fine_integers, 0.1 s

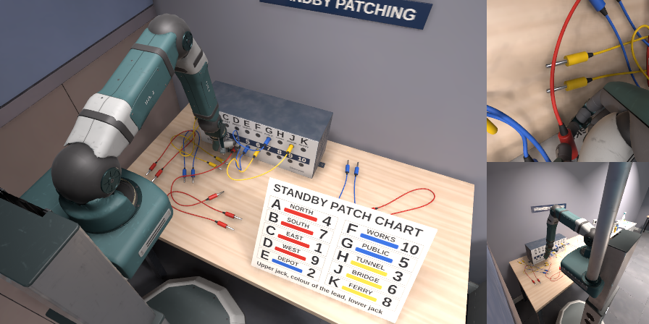R 591 -24 53, 52 -56 -65, 0 76 -65, 3, tips 18 34 107, 18 58 109, 7 45 62. Base. Camera -154 -431 963, 58 30 -76, 41 -91 -5
59075,-2379,5315,-2620,24519,-9128,268,1755,3381,10667,1820,5795,10865,657,4504,6170,0,0,0

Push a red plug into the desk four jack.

59965,-2448,5453,-2730,24000,-9070,0,1955,5181,9667,2220,3995,9765,657,4503,6262,10,0,0
